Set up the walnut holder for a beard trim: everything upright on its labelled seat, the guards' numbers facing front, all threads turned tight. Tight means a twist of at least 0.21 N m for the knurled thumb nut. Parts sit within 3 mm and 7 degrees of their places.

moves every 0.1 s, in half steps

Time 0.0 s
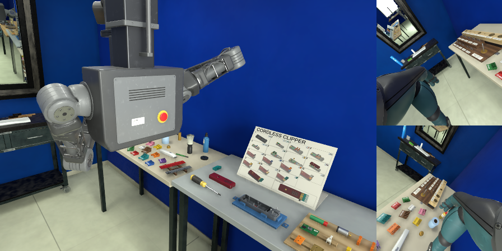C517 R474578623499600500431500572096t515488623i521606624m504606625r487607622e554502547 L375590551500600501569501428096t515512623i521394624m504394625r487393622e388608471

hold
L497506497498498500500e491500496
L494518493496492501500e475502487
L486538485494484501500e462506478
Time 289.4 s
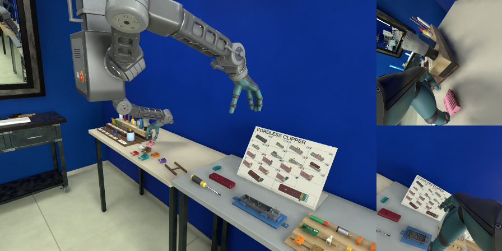C517 R553547467500600501583500556096t515488623i521606624m504606625r487607622e464472401 L433654662479593469582500443038t515490624i515417626m506456574r490460566e396580608

L498520498500504500500
L500532498500506500500
L500536500
L500534500
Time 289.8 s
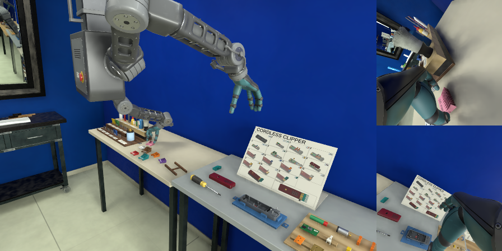C517 R553547467500600501583500556096t515488623i521606624m504606625r487607622e464472401 L433659662478593470581500441038t515490624i515417626m506456574r490460566e398579608

L500524500500502500500
L500514500
hold
L500500500
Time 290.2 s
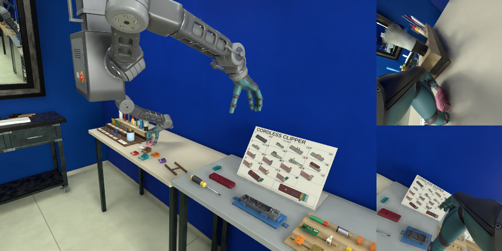C517 R553547467500600501583500556096t515488623i521606624m504606625r487607622e464472401 L433663662477593470580500440038t515490624i515417626m506456574r490460566e400578609

hold
Lt500494500i500506500
Lt500497500i500502500
Lt501493500i501506500m500500499r500500499
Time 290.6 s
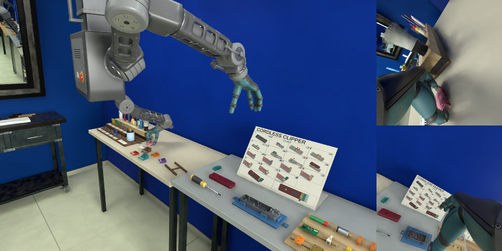C517 R553547467500600501583500556096t515488623i521606624m504606625r487607622e464472401 L433663662477593470580500440033t515486624i515420626m506456574r490460566e400578609

Lt501488499i501511499m500500497r500500497
Lt501486498i501513498
Lt501486498i501513498m500500497r500500497
Lm500500497r500500497
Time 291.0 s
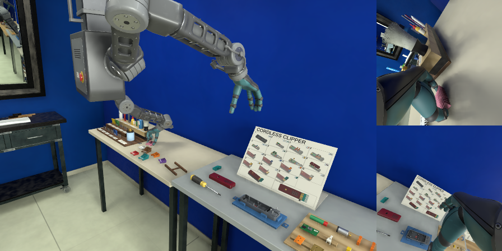C517 R553547467500600501583500556096t515488623i521606624m504606625r487607622e464472401 L433663662477593470580500440027t515482624i515424625m506456570r490460562e400578608

Lm500500497
Lm500500497r500500497
Lm500500497
L500498500m500500497r500499497
L500490500
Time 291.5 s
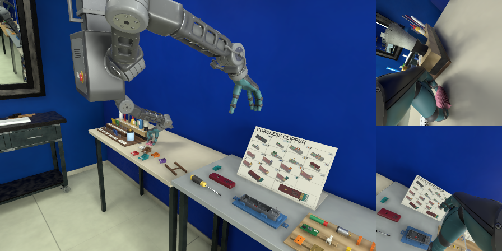C517 R553547467500600501583500556096t515488623i521606624m504606625r487607622e464472401 L433663662477593470580500440027t515482624i515424625m506456566r490459558e400578608

L500480500m500499498
L498458502502500500500m500499498r500499499
L495436505503500497500
L490416509505500497500
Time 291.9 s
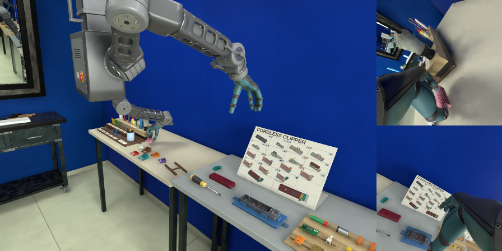C517 R553546467500600501583500556096t515488623i521606624m504606625r487607622e464472401 L432654663478593471580500440027t515482624i515424625m506455563r490458556e394581607

L486404509505502497500
L488396511507502494500e465514481
L485392514508502492500e499520449
L477396517510502491500e516522435
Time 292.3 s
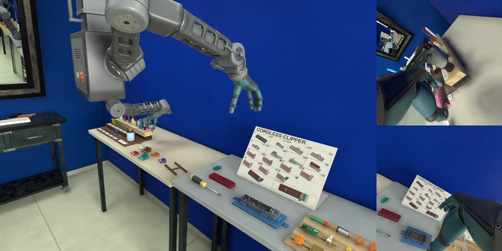C517 R553547467500600501583500556096t515488623i521606624m504606625r487607622e464472401 L429633666483596477579500439027t515482624i515424625m506455563r490458556e388584602

L468402522512502491500e511516448
L456412531518504490500e483512471
L449428536523504484500
L439454540527504482500
